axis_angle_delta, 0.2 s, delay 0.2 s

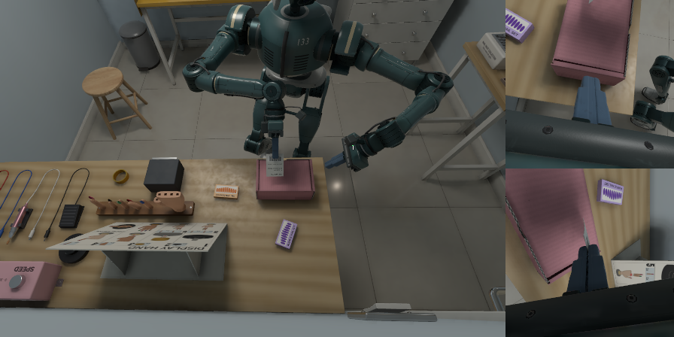R 511 86 171, 60 22 -77, 72 25 64, 0. L 476 268 145, 24 -61 -75, -95 -31 -5, 0. Base. Camera 958 212 892, -45 -22 -87, -35 94 -5

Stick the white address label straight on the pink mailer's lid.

right position: -0.1 4.0 0.1; rotation: 0.56 -0.72 0.42 0.3; gripper: 0.0
left position: 0.0 0.0 0.0
base: 0.0 0.0 0.0
